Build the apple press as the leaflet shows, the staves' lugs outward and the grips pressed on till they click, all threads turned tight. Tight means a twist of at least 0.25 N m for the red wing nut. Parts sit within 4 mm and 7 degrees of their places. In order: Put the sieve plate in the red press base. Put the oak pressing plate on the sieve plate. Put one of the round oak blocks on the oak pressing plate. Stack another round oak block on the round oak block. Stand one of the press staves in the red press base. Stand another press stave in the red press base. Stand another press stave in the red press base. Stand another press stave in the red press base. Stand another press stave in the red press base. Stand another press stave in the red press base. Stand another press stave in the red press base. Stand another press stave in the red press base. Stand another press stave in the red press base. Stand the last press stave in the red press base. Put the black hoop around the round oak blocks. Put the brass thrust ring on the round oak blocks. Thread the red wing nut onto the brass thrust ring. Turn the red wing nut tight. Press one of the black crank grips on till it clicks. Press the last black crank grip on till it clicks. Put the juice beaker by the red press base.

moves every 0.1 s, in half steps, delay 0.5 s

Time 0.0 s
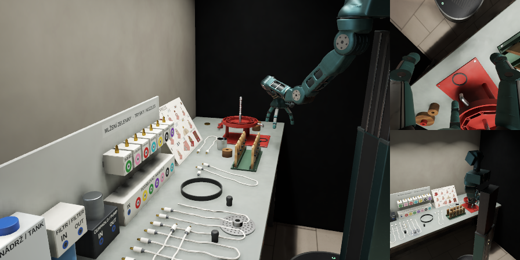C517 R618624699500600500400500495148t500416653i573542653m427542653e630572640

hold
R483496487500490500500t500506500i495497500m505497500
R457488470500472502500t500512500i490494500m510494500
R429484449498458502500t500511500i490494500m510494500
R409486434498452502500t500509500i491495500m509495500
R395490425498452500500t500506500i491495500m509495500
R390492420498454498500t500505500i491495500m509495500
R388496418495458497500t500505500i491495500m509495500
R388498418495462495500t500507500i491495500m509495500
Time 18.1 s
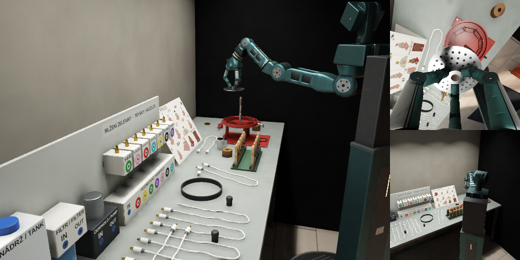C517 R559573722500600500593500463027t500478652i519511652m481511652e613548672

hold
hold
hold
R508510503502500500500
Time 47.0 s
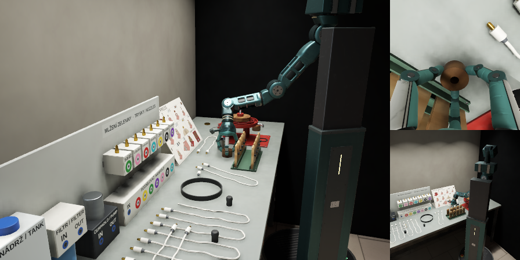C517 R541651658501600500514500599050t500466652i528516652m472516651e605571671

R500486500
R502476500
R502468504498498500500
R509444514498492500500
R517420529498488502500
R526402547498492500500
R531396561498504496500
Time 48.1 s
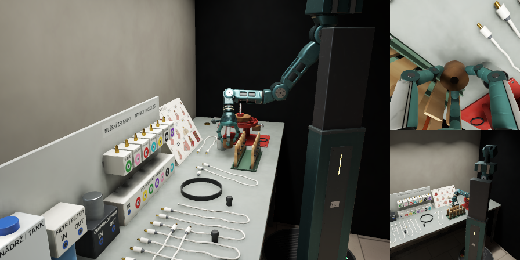C517 R544631665500600498509502600050t500466652i528516652m472516651e611575673

R533402599504588496500
R535404601504588498500
R537410602504586500500
R537416606504586502500
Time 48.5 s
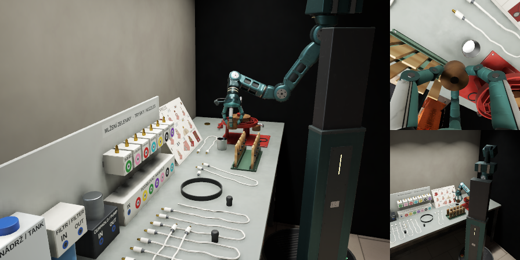C517 R550612680502600499536500593050t500466652i528516652m472516651e615577679

R539426606504588502500
R539434604502586502500
R536456592502578502500
R530478577502568502500
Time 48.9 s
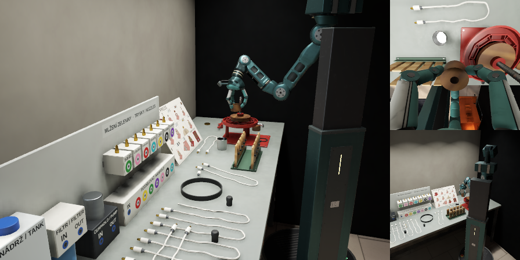C517 R558592700503600499584498555050t500466652i528516652m472516651e617576687

R518494547500544500500
R507498522500520500500
R500500506502506498500
R500500500
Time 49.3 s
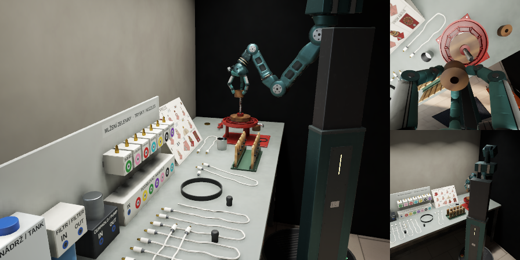C517 R565579721500600499600500498050t500466652i528516652m472516651e617572697

hold
hold
R502508500500500502500
R504514500
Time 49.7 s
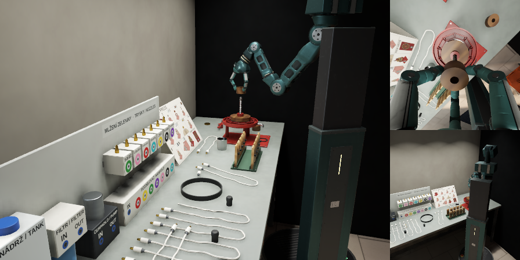C517 R568578728500600499597500477050t500466652i528516652m472516651e617572699

R504518500
R502518500
R500516500
R500512500
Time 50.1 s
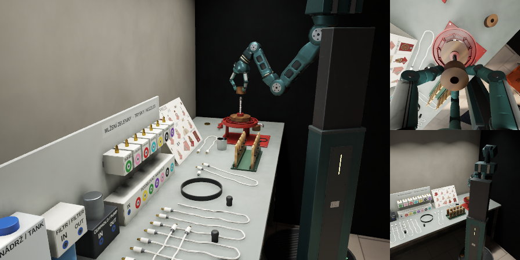C517 R568579728500600500597500477050t500466652i528516652m472516651e618572698

R500512500
R500514500
R500516500
R500520500
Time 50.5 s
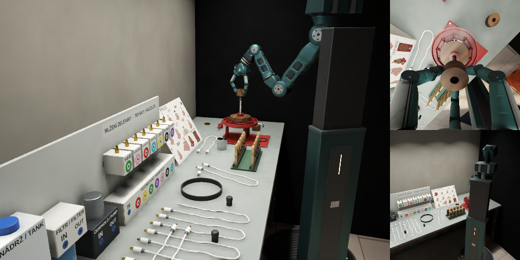C517 R568582728500600500597500477050t500466652i528516652m472516651e620574697

R502528500
R502534500
R502548500
R502562502
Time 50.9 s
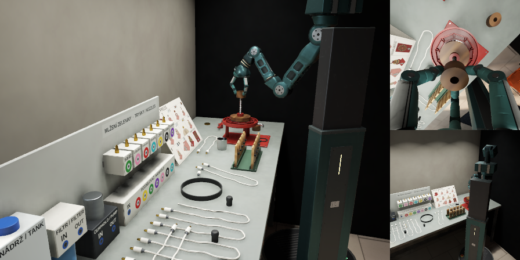C517 R568585728500600500597500477050t500466652i528516652m472516651e621575696

R502566500
R502560500
R502548500
R502536502
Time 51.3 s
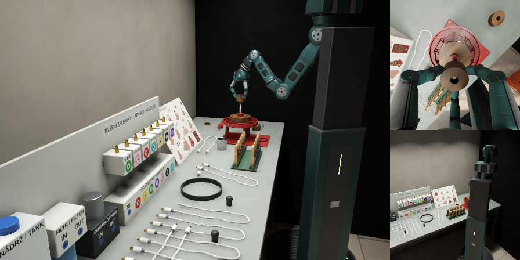C517 R568594728500600500597500477050t500466652i528516652m472516651e625578693

R502526502
R502520502
R502514500
R502510500t500512496i485491494m514491495
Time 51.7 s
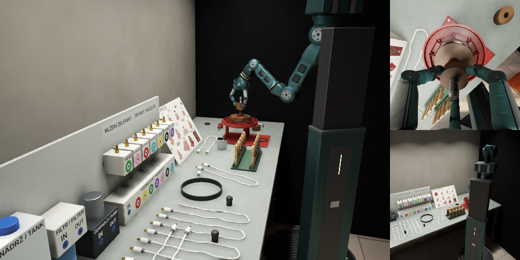C517 R568605728500600500597500477050t500466652i528516652m472516651e630581689

Rt500504499i495497499m505497499
Rt500499500i501500500m499500500
Rt500499500i501501500
Rt500498500i502501500m499501500
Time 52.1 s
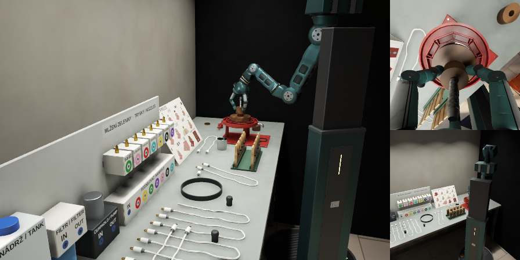C517 R568609728500600500597500477050t500466652i528516652m472516651e631582687

Rt500498500i502501500m498501500
Rt500495500i505503500m496503500
Ri505503500m495503500
hold
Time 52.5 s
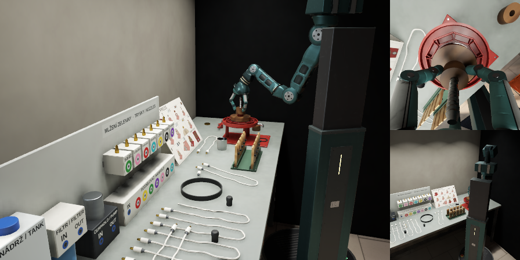C517 R568610728499600500597500477053t500464652i529517652m470517652e632582687

hold
Ri501501500
hold
Rm500500501
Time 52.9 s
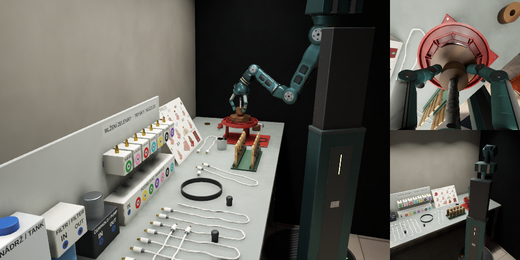C517 R568610728500600500597500477062t500460652i533519652m467519652e632582687

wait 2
R500492500
R500482500
R500470500
R500460500
R500442500
R500428500
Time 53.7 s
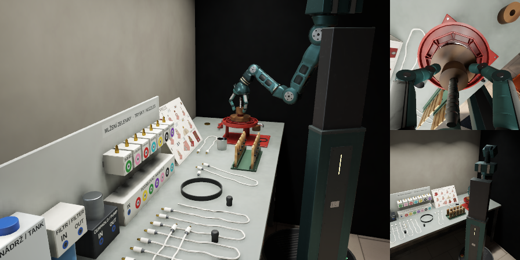C517 R568610728500600500597500477066t500459652i535520652m464521653e632582687

R498420500
R502424504t500498501i502501501m498501500
R515454519500504500500
R530490539500508498500t500498500i502501500
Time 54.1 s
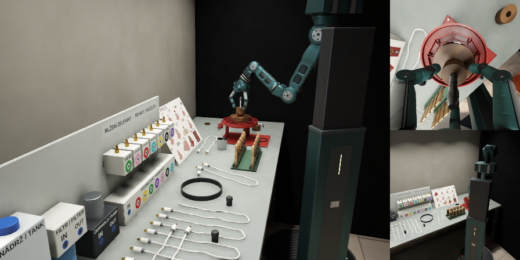C517 R568603728499600500597500477066t500459652i535520652m464521653e629580690

R545526556500514498500
R551548568500520498500
R557568575500526498500
R560580579500528498500
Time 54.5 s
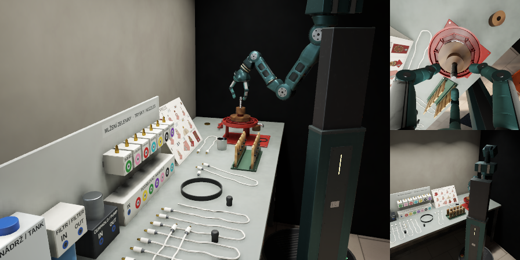C517 R569587728499600500597501477067t500458652i536521652m464521653e623576695

R560590581502530500500
R558594581502530500500
R556596582502530500500
R556596580502528502500
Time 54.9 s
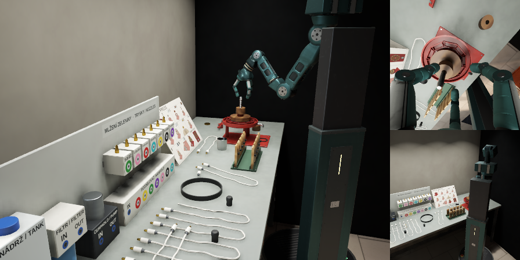C517 R578593740500600500594500466070t500456652i537521652m463521653e630578697

R553596576502528502500
R549594570502528500500
R543584562502526500500
R534574550504520500500
